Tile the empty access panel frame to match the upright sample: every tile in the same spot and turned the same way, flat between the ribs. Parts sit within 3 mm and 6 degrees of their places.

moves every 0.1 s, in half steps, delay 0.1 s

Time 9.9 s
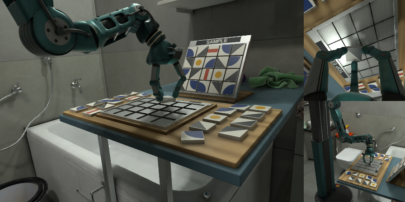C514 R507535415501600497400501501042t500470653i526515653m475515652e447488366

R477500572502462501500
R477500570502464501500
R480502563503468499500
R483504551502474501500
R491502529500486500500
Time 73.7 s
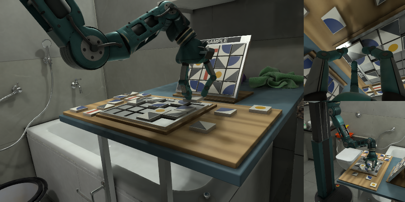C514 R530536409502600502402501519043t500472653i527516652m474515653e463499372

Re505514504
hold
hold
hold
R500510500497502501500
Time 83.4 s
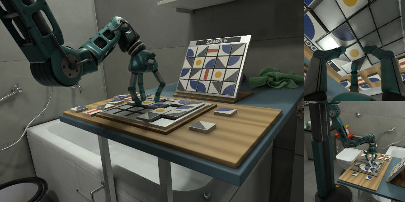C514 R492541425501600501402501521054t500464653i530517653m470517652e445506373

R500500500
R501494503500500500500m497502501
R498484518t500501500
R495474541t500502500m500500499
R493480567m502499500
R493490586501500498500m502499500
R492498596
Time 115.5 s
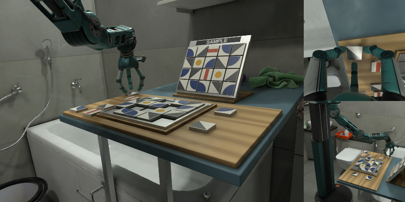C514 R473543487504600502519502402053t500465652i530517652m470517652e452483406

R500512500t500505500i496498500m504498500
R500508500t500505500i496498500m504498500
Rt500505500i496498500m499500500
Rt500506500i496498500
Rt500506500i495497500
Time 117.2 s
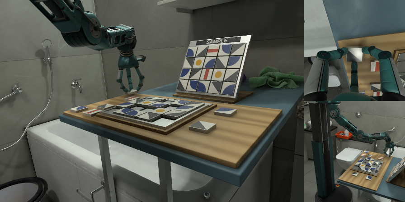C514 R473539485503600503520502402043t500472653i527515653m474515652e452486404

R492472409
R490488394497496501500
R490498387497494501500
R490500389497494501500
R490502389497494501500
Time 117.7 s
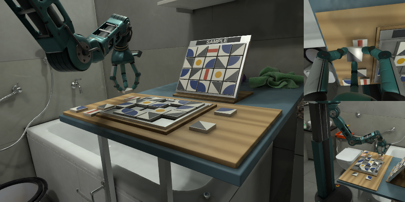C514 R470535458503600503524502403043t500472653i527515653m474515652e447502383

R490502389497494501500
R490500387497494501500
R490500387497494501500
R490502389
R490502396496496501500
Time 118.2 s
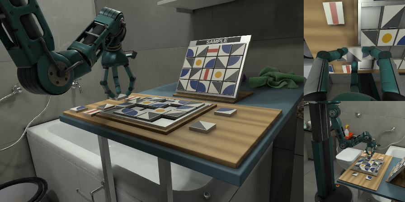C514 R468535428502600503529502404043t500472653i527515653m474515652e440510361

R492504415496494501500
R494506439497496501500
R498504468
hold
hold
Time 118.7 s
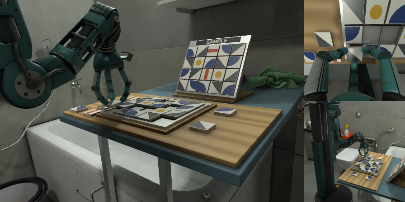C514 R466536414502600502531501405043t500472653i527515653m474515652e435512352

R499502502
R500510500
R501518498497502501500
R501520498
R500518500500500500500
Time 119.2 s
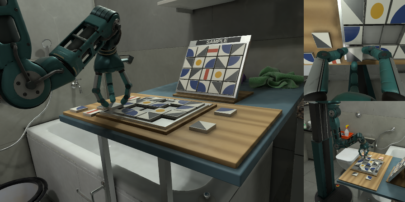C514 R466539414501600500530500405043t500472653i527515653m474515652e435512351

R499514502
R499510502
R500508500
Rt500506498i491495497
Rt500503499i495497498m503498499
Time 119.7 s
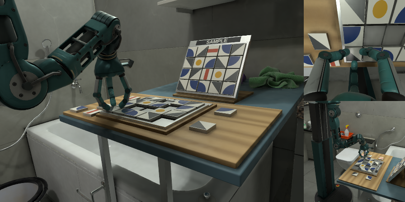C514 R466541415502600501531500405029t500479651i519511651m478513651e434512350

Ri497498499
Rt500502500m502499500
Rt500502500i499499500m502499500
Ri500500501m501500501
Rt500500501i501501501m499501501
R500496500
R500490500m499501501
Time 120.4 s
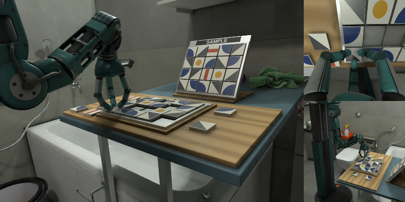C514 R466541414501600501531500405024t500481651i516509650m480511651e434512350

R500484500t500496501i503502501m497502501
R496482501t500489501i509505502m493504501
R476482509500498500500t500485501i513507502m491505501
R452484518503496499500
R429492523503494499500
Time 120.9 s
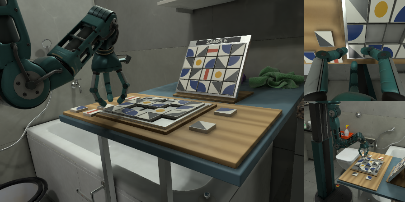C514 R461537416502600502532501405048t500467652i528516652m472516652e434512351

R420500527503494499500t500498500m498501500
R432512522503494499500
R453516516
R477512507502498501500
hold
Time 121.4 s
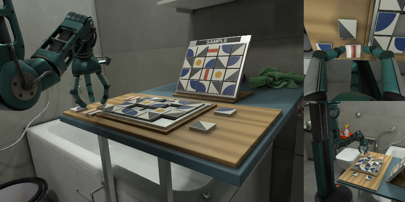C514 R446539421503600503536502407052t500465652i530517653m470517652e431512348

hold
hold
R500514500
R502526501
R500528500
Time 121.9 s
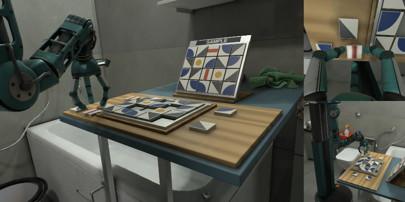C514 R447542421503600503536502407052t500465652i530517653m470517652e430512347

R500522500t500503500i497498500m502499500
R500514500t500505500i495497500m504498500
R500508500t500505500
Rt500505500i495497500m499500500
Rt500505500i495497500
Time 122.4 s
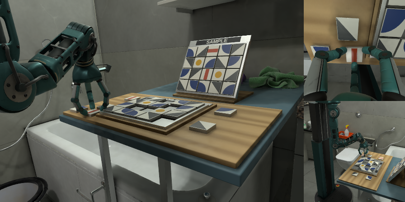C514 R446545421503600504536502407046t500470653i527516653m471517652e430512345

Rt500506500i494497499
Rt500506500i494496499
Rt500502499i497498499m501500500
R501504498t500505498i492495497m505497499
R501502498t500507497i490494496m508496498
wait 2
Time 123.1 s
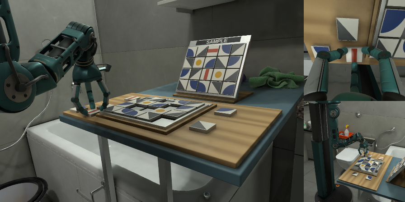C514 R447544421503600504536503407044t500472653i526515653m472516652e430512345

hold
hold
R500502500
R500498500
R498486499
R505470497
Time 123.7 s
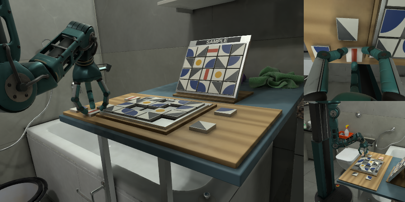C514 R447543421503600503536502407043t500472653i526515653m473516652e430512346

R530458491500500500500
R560456484
R585470477497502501500
R602488472497504501500
R607500467497504501500
